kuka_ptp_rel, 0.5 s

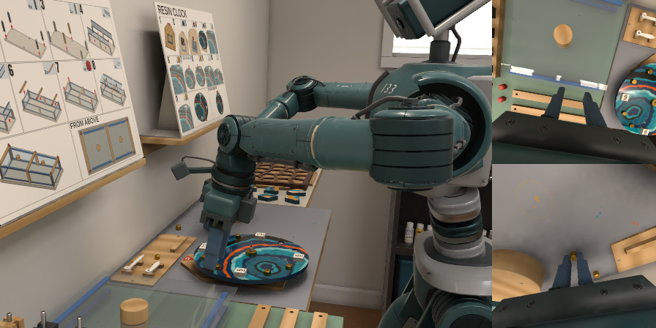R joints 91 25 -117 88 -109 61 -93, 542 -128 20, 30 -8 -95, 25 97 0, 12. L joints 121 82 -126 125 -97 75 43, 384 347 141, 20 -1 -98, -1 -100 0, 35. Torso joints 441. Base. Camera 149 1116 482, 23 -95 -22, -97 -24 2

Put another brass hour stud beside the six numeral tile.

R: PTP_REL {A1 5.41, A2 1.35, A3 2.12, A4 9.54, A5 1.78, A6 5.92, A7 5.12}
R: GRIP(0.0)
